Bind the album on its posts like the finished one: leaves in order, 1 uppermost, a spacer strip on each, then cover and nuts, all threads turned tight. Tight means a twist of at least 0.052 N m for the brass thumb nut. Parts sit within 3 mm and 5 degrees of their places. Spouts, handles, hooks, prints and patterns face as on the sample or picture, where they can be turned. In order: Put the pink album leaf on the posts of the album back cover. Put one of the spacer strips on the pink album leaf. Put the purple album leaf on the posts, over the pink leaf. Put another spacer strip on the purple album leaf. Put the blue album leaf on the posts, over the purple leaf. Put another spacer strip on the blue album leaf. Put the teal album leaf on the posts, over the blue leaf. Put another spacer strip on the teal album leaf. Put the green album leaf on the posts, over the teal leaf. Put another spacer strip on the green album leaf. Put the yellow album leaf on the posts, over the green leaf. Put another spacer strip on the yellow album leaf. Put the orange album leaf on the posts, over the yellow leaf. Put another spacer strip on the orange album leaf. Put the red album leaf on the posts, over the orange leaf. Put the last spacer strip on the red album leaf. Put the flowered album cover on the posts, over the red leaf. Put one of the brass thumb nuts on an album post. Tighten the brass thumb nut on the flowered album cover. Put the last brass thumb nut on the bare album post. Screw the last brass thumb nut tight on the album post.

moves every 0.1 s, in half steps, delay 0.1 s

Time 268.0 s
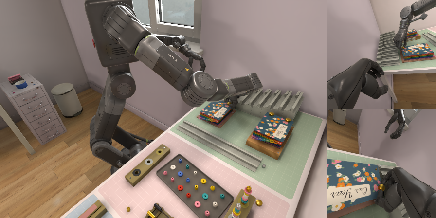C537 R580651450500600504492496600007t517531606i518561608m507544568r490541560l479540554e525583385 L545632514505593463407518532031t515476624i521430625m504431625r488430622l472428609e454591580

R496498499502586500500t500504498i501493497m500500497l500501498
R496498501500580500500r500501498e464506462
R496498501500576498500m500501498r499501498l500501498
R496498501500572498500t501503498
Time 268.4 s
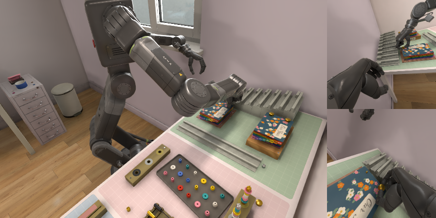C537 R580651449502600504549496587006t517531606i518561608m507544564r490542557l479541552e517583373 L546632514505593463407518532031t515476624i521430625m504431625r488430622l472428609e454591580

R496498501500576498500
R496498501500586500500
R498498501500596498500
R498498501500608498500
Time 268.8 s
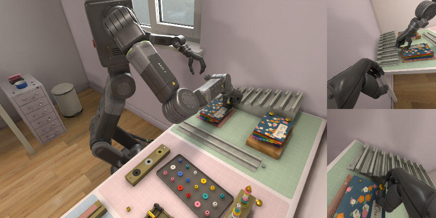C537 R580651449504600502587495549006t518532606i518561608m507545563r490542556l478542551e509591373 L546632514505593463407518532031t515476624i521430625m504431625r488430622l472428609e454591580

R498498501499620498500
R498498501498626500500
R497498503498626500500
R497498503498600500500
